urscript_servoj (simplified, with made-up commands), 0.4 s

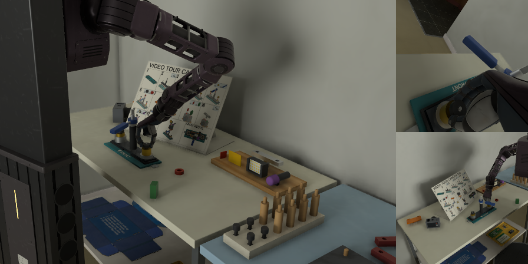R joints 67 30 -122 98 90 -21 -44, 334 -10 67, 0 -1 -100, -22 98 -1, 21, tips 12 22 104, 20 55 105, 5 56 105, -8 34 51, -17 33 46. Torso joints 765. Base. Camera -731 -972 636, 77 54 -34, 58 -81 3
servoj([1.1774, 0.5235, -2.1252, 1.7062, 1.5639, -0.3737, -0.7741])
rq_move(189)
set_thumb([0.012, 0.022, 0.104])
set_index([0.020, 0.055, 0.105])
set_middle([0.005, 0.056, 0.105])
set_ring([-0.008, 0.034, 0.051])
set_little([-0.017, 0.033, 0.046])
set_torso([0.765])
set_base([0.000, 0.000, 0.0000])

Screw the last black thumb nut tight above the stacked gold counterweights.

servoj([0.8849, 0.6661, -1.7834, 1.8501, 0.7904, -0.5366, 0.0433])
rq_move(235)
set_thumb([0.014, 0.037, 0.100])
set_index([0.019, 0.047, 0.103])
set_middle([0.005, 0.047, 0.102])
set_ring([-0.008, 0.034, 0.049])
set_little([-0.017, 0.033, 0.044])
set_base([0.000, 0.000, -0.0001])
